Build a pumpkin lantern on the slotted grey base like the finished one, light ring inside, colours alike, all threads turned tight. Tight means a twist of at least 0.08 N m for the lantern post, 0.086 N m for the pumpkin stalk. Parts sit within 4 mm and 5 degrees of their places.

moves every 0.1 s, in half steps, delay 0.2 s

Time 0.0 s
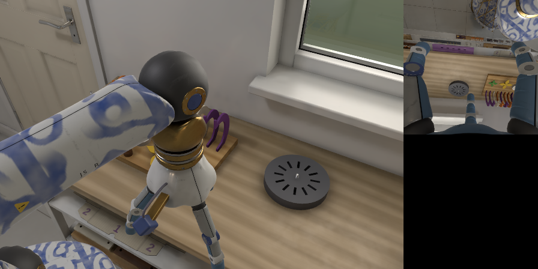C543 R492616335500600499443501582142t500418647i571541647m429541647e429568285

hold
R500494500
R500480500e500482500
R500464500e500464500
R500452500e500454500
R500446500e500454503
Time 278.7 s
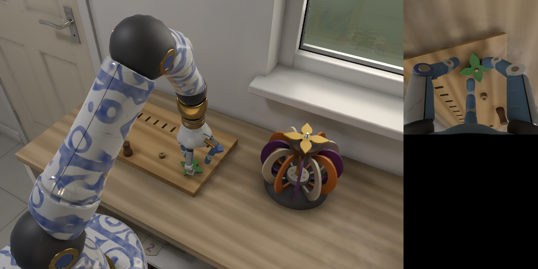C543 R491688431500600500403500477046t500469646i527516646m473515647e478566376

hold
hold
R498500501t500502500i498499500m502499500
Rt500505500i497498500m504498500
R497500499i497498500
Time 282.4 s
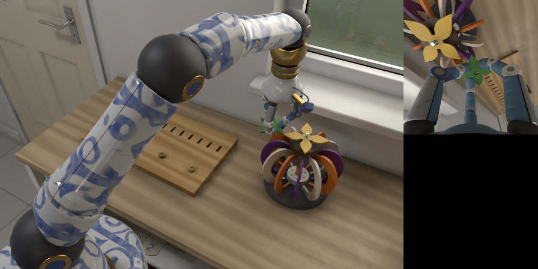C543 R544645424498600499401498510022t500490645i521511646m479511646e489568365

R573512492499512498500
R546536495499508498500
R522546498
R506532499
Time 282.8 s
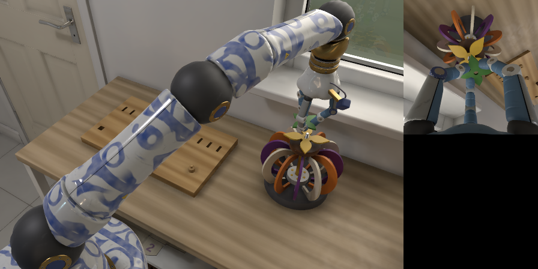C543 R561643422498600500402498521022t500490645i521511646m479511646e499582370

hold
hold
hold
hold
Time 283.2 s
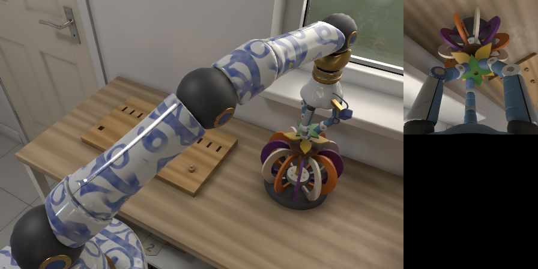C543 R563648422498600500402498522022t500490645i521511646m479511646e501585370

R500502500
R500506500502500503500
R500510500
R502512499504498502500
R500510500504498502500
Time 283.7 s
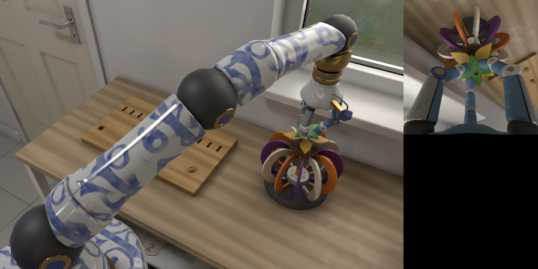C543 R563649422497600500402497522022t500490645i521511646m479511646e501585370

R500508500
R501510502
R501512502t500506497i488496495m512492494
R500498500
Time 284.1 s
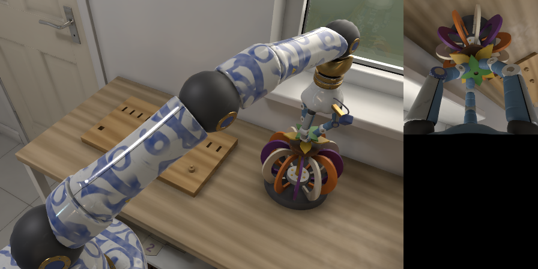C543 R563650422496600502402495521022t500490645i521511646m479511646e502586370

hold
hold
R500500500
hold
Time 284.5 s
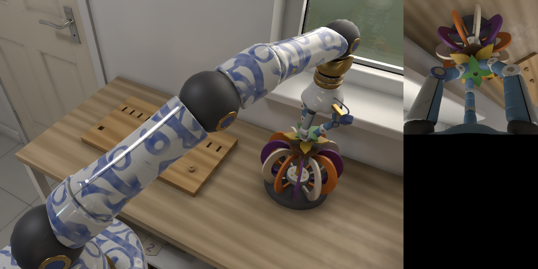C543 R563651422496600502402495521022t500490645i520511645m479510646e502586369

hold
R500496500i490496496m513494494
R500492500
hold
hold
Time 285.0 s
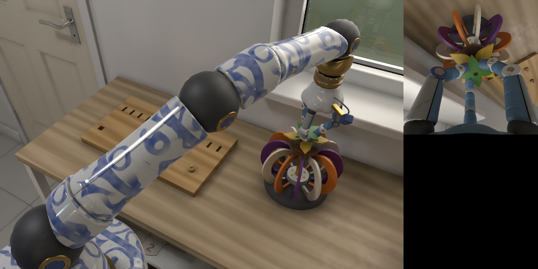C543 R563650422496600502402495521022t500490645i520511645m479510646e502586370

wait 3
R500500500498500497500
R499502498497498492500
R497506499496496490500
R499506498
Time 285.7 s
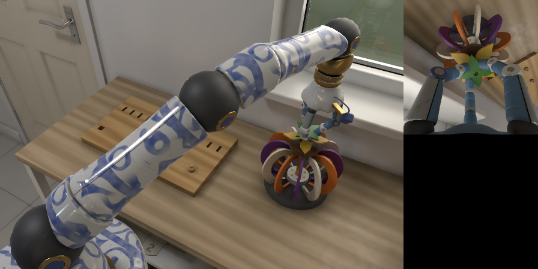C543 R563650422496600502402496521022t500490645i520511645m479510646e501586370

R500508500498500497500
R500508500
R498506501
Rt499506497i490495496m513494494
